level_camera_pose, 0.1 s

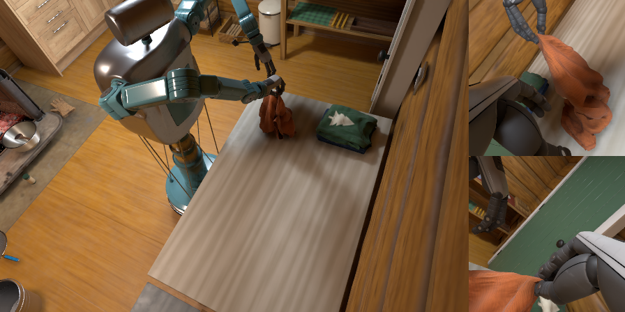R 74 954 936, 31 92 24, 72 -39 57, 0, tips 16 38 125, 22 51 126, 6 52 126. L 24 1001 1121, 0 100 0, -63 0 77, 60, tips 15 -9 124, 21 -84 125, 4 -85 125. Base. Camera 1223, -9 83 55, 99 11 0
R519739484531592524572461557000t500500500i500500500m500500500 L506750530500600500437500577060t500500500i500500500m500500500 B500500500

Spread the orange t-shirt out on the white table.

R516730481533591524574459553000t504537481i496476487m499488493
